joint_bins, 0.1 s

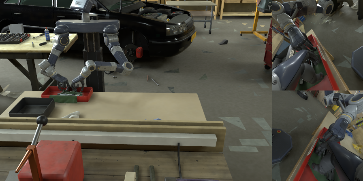R joints 54 34 -62 102 68 -99 -61, 395 -142 860, 0 1 -100, 0 100 1, 33, tips 15 23 125, 24 70 126, 7 71 126, -10 40 66, -22 39 59. L joints 32 52 -80 97 72 -70 -33, 397 -22 860, 0 -1 -100, -1 100 -1, 33, tips 15 -22 124, 24 -70 125, 6 -71 125, -10 -40 66, -21 -39 59. Torso joints 559. Base. Camera 2276 541 1744, -90 -5 -43, -5 100 -1

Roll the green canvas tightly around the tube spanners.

129 127 127 127 127 129 126 87 128 128 128 128 128 128 128 128 128 128 128 128 128 128 128 128 127 127 128 127 129 127 88 128 128 128 128 128 128 128 128 128 128 128 128 128 128 128 128 128 128 128
